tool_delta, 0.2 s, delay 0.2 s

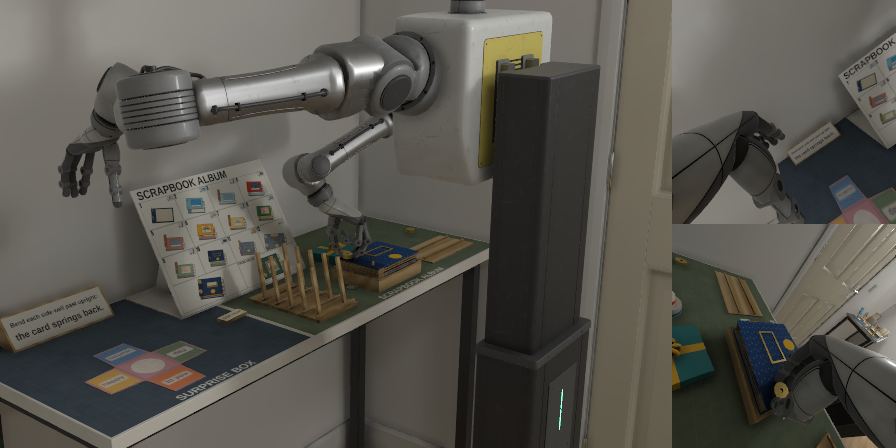R 29 692 2067, 0 100 0, 100 0 2, 21, tips 16 32 134, 25 69 136, 7 69 135, -11 43 71. L -436 427 1606, 0 100 0, 79 0 -62, 104, tips 9 10 133, 25 -112 135, 6 -113 135, -11 -113 131. Base. Camera 766, 0 29 96, 100 0 0

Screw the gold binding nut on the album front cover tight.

R501500502500501553481t502520493i498489496m499491496r500500495 L500499500 B500500500
